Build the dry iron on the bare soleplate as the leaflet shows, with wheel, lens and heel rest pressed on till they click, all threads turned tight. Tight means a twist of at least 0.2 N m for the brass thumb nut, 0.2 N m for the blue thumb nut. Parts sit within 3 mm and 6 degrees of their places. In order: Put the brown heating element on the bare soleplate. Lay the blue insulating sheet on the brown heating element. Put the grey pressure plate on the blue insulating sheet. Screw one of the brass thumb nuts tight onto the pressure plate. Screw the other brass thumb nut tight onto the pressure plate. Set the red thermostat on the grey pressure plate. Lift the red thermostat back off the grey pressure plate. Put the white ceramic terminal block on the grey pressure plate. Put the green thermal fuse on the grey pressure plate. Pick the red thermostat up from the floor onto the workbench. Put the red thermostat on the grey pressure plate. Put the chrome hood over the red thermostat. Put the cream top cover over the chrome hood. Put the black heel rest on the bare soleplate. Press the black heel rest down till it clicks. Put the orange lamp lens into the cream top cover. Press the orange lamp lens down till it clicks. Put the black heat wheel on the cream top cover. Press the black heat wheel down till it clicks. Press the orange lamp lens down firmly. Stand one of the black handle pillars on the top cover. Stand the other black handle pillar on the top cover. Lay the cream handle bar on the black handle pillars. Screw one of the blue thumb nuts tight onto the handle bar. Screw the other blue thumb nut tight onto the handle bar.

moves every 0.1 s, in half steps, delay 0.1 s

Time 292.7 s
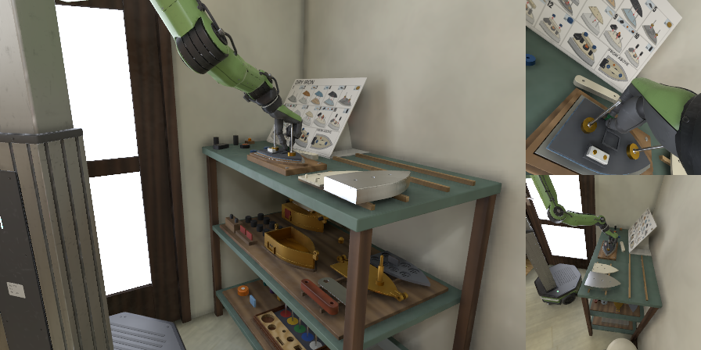C515 R521554523505600499588496548000t515537625i516557626m506545564r490542557e470486446

R500500500t500497500i500503500
Rt500496500i499503500
Rt500496500i499504500
Rt500498500m500500502r500499502
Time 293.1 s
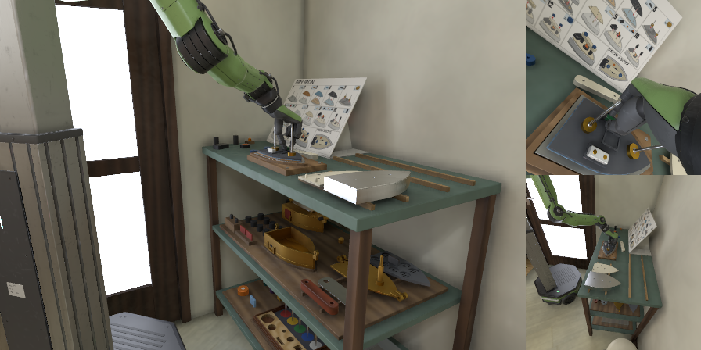C515 R521554523505600499588496548003t515534624i516559626m506545564r490542557e470486446

Rt500498500
Rt500498500
hold
Rt500498500
hold
Rt500498501
Rt500498501
R500498500
R500496500
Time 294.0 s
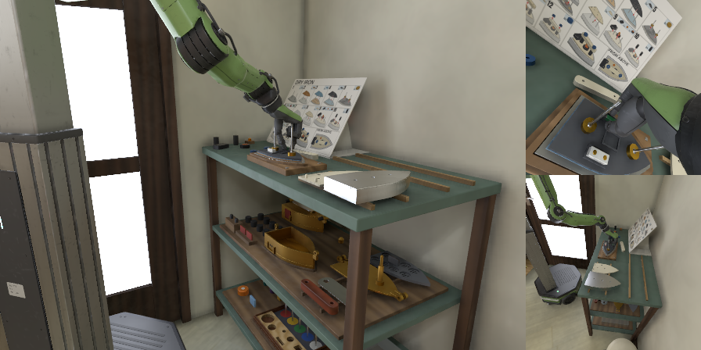C515 R522554523505600499588496548005t515533624i515562626m506545566r490541559e470486446

R497492499t500497500
R497486499t500499500
R493480498t500501500m500499503r500500502
R483474493500500500500i500500499m500498504r500499504
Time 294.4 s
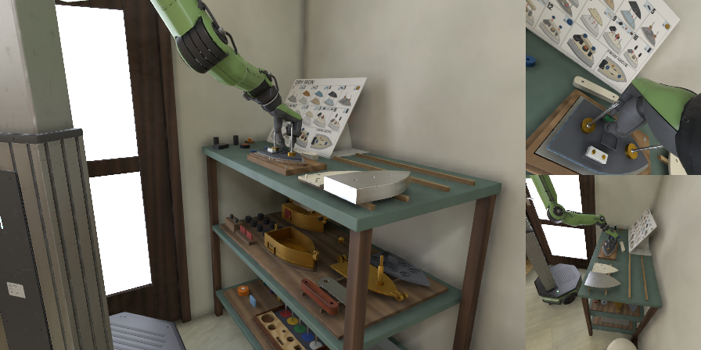C515 R521552523506600500588495548008t515531625i515562626m506545566r490541559e470485444

R477468488m500500504r500499505
R472464486500500500500m500501503r500499504
R477462488499502498500m500500502r500500503
R488458495501502497500m500500502
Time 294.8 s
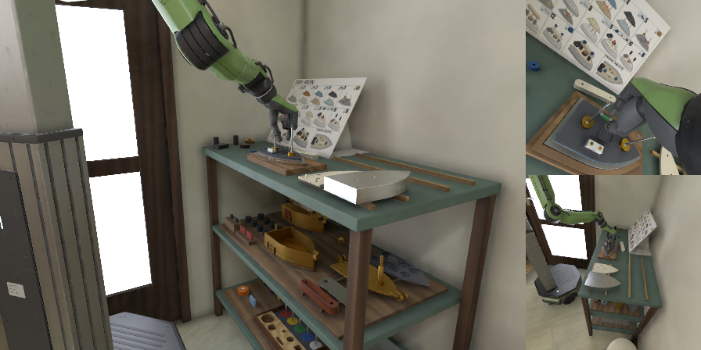C515 R516545521506600499588495547006t515532625i515562625m507544571r490540564e471483438

R496456501501502496500i500499500
R498456501499502496500m500500502
R498454501498502494500
R498454501500500494500
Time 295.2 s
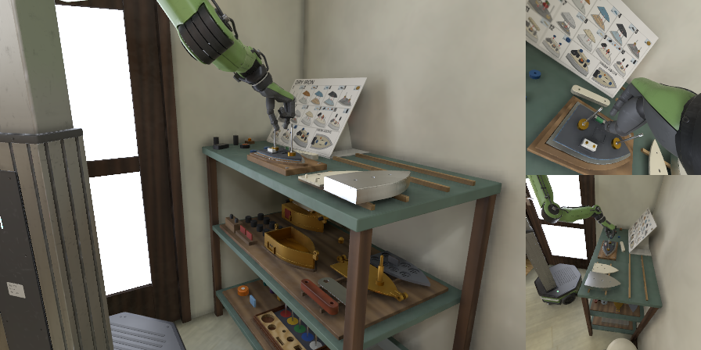C515 R516535520509600499588492546005t515532625i515561625m507544573r490540566e475480436

R498464501501500496500
hold
hold
R500500500
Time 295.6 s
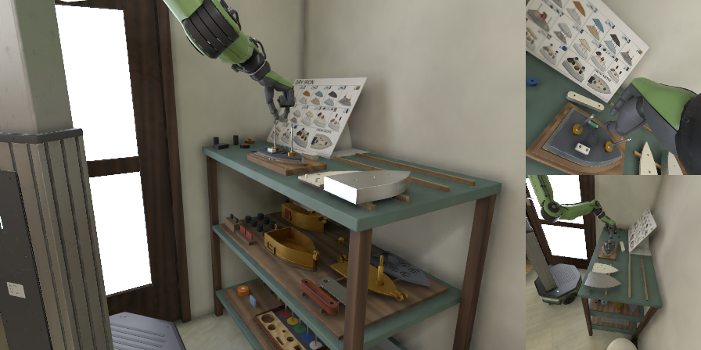C515 R516529520512599500588490546005t515532625i515561625m507544574r490540566e476479435

hold
B498500501
B491500505
B482500510
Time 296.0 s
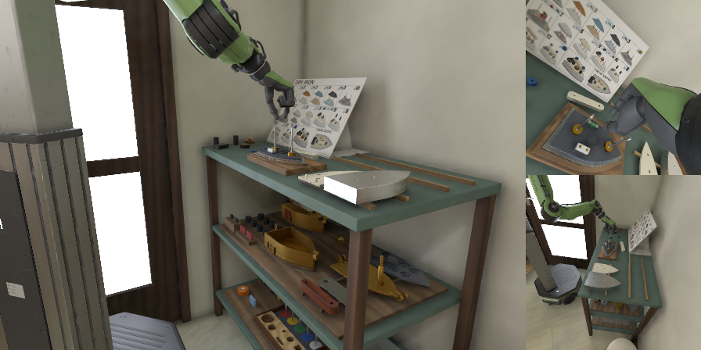C515 R515529520512599500588490546005t515532625i515561625m507544574r490540566e476479434

B472500516
B463499521
R497498497 B455499526
B448499529
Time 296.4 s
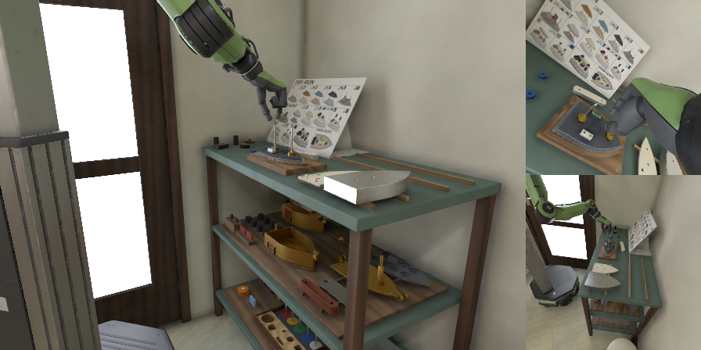C515 R508529515512599500586490551005t515532625i515561625m507544574r490540566e474479429

B442498533
B437498537
R499498498 B434498537
B432498538
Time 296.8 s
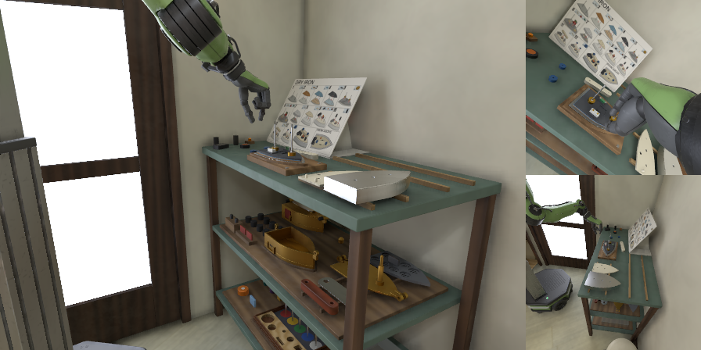C515 R493529500512599502579490560005t515532625i515561625m507544574r490540566e469479410

B430497540
B430497540
B432497537
B436498535
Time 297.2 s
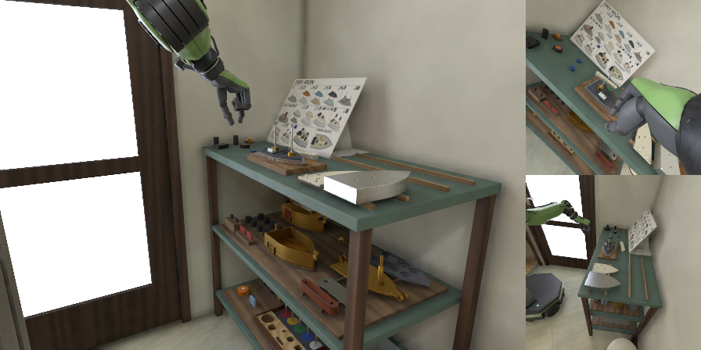C515 R479529485511599503572490569005t515532625i515561625m507544574r490540566e466479392

B440498533
B446498530
B453498527
B460499521
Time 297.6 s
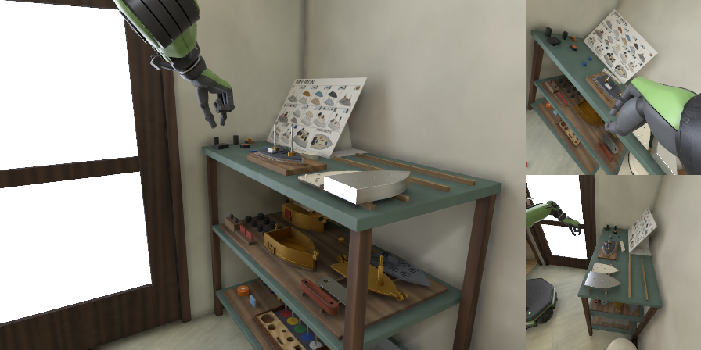C515 R470529471511599504565489576005t515532625i515561625m507544574r490540566e466479377

B468499516
R501502502 B478499512
B487499507
B495499504
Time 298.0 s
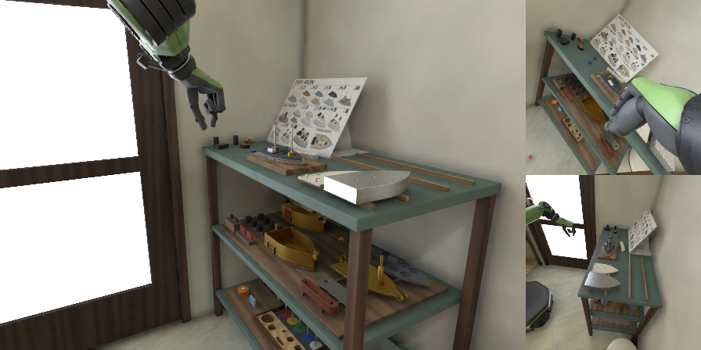C515 R467529464511599505562489578005t515532625i515561625m507544574r490540566e466479370

B496499511
B491499525
B483499540
R497496497 B478499551
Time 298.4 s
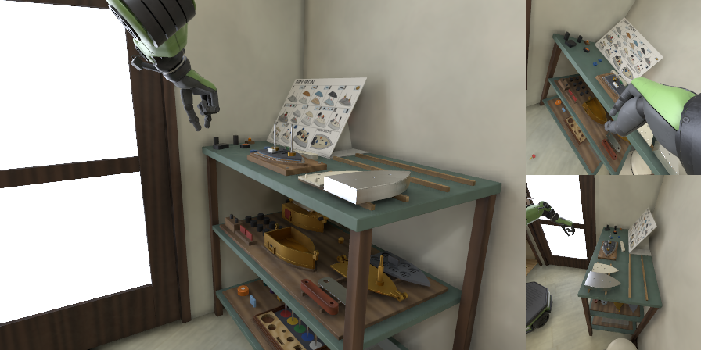C515 R462530467511599505558490581005t515532625i515561625m507544574r490540566e466479372

B474498559
B471498566
B469498570
B469498572
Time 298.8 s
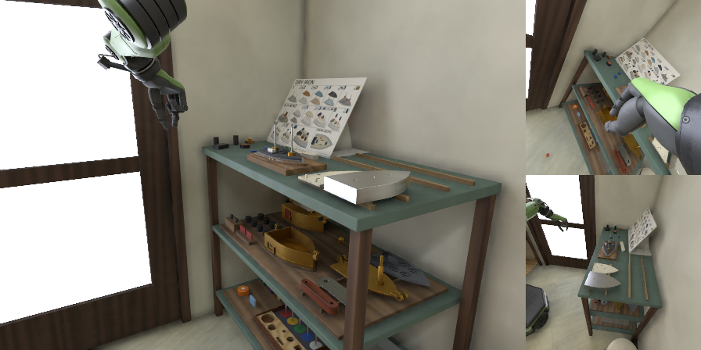C515 R440529470509599507542490590005t515532625i515561625m507544574r490540566e462479378

B470498571
B471498567
B474498560
B479498550
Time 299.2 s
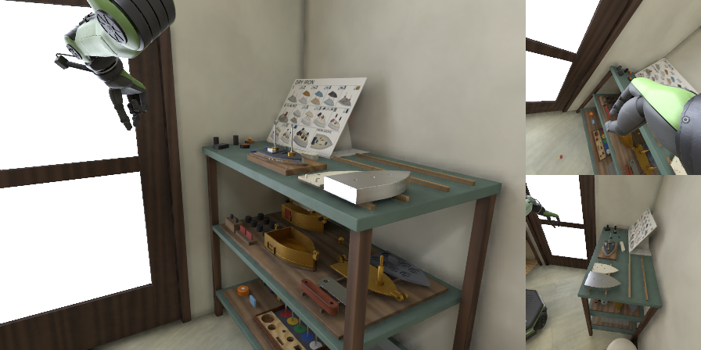C515 R413529468508599509520490598005t515532625i515561625m507544574r490540566e455479384

B484499538
B490499525
R500500500 B496499513
R502500499
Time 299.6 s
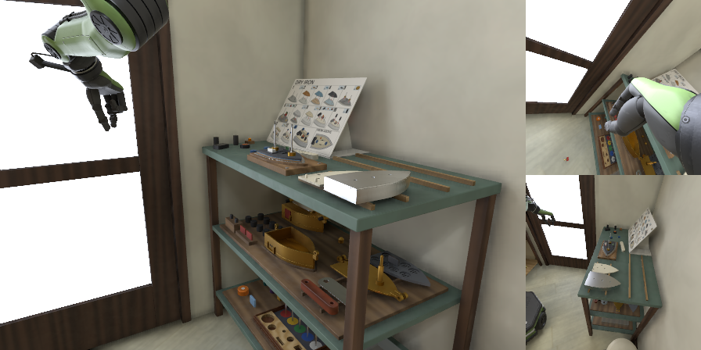C515 R405529466507599510512490599005t515532625i515561625m507544574r490540566e453479386

hold
hold
R500500500
hold
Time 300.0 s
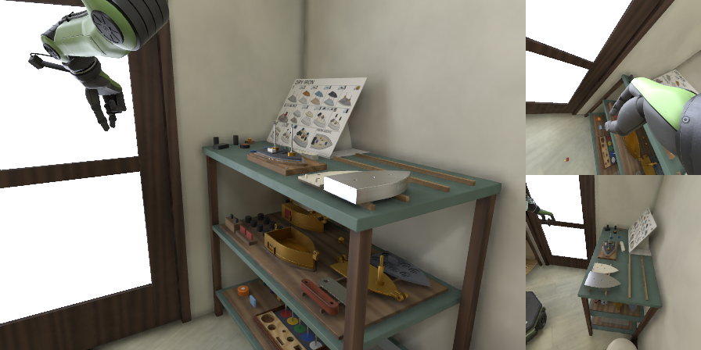C515 R405529466507599510512490599005t515532625i515561625m507544574r490540566e453479386

hold
hold
hold
hold
R532518515502486487500t500497500i500503500 B500500500
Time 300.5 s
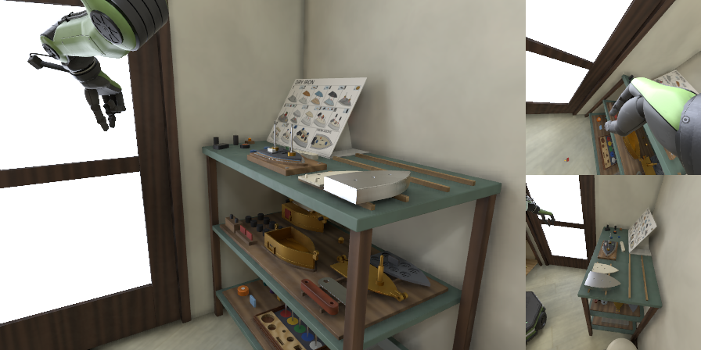C515 R404529466507599510512490599005t515532625i515561625m507544574r490540566e453479386

R567536531502474474500t500488500i500512500
R583544537501470468500i500512500
R585542536501468468500
R586540534501468468500
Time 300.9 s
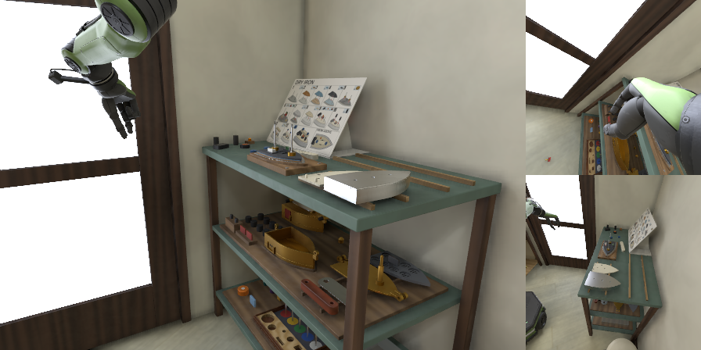C515 R418536473523597513492489599021t515522625i516572625m507544574r490540566e458474388

R584538534501470470500
R581536529500472473500
R575530526500474473500
R563524520499480477500
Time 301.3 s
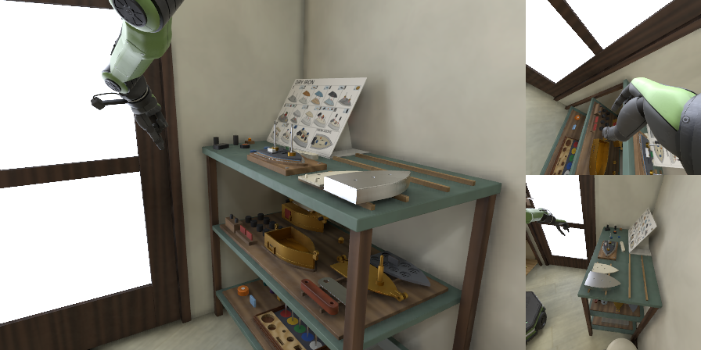C515 R437545479540590520468493594023t515520625i515573625m507544574r490540566e460471389

R547518515499486484500
R524508509499492492500
R508500504
hold
